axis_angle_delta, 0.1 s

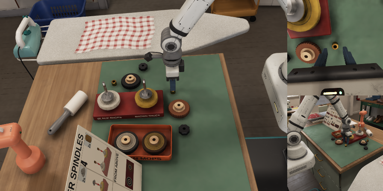R 536 -26 66, 0 0 -100, 1 -100 0, 42. Base. Camera 542 739 903, 10 -64 -76, -99 -3 -10

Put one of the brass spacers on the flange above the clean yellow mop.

position: 0.1 0.1 -3.0; rotation: -0.06 0.99 0.13 0.1
base: 0.0 0.0 0.0
